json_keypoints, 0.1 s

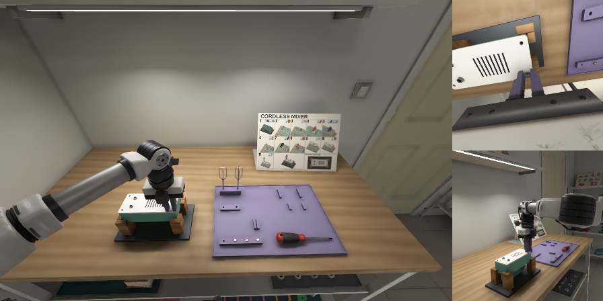R 636 76 139, 0 0 -100, -18 -98 0, 13. Base. Camera 255 -21 637, 78 -19 -60, -24 -97 0
{"arm": {"points": [636.2, 76.3, 259.5, 639.3, 92.7, 139.5, 633.2, 60.0, 139.5]}, "base": [0.0, 0.0, 0.000]}

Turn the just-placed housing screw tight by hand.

{"arm": {"points": [636.2, 76.7, 259.5, 637.5, 92.8, 139.4, 635.0, 59.6, 139.6]}}
